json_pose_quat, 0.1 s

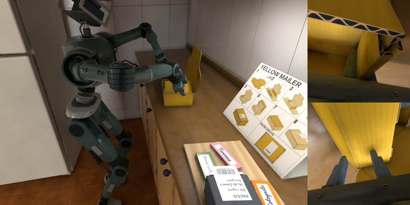R 525 -109 101, 38 53 -76, 0 82 57, 47. L 525 120 28, 50 0 -87, 0 100 -1, 9. Base. Camera 368 -1049 552, 0 87 -49, 100 -1 -2
{"right": {"position": [0.525, -0.109, 0.101], "rotation": [0.185, 0.056, 0.936, 0.294], "gripper": 0.047}, "left": {"position": [0.525, 0.120, 0.028], "rotation": [0.258, -0.002, 0.966, -0.002], "gripper": 0.009}, "base": [0.000, 0.000, 0.000]}

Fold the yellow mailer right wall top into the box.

{"right": {"position": [0.523, -0.104, 0.078], "rotation": [0.233, 0.062, 0.937, 0.254], "gripper": 0.053}, "left": {"position": [0.525, 0.119, 0.027], "rotation": [0.261, -0.002, 0.965, -0.001], "gripper": 0.004}}
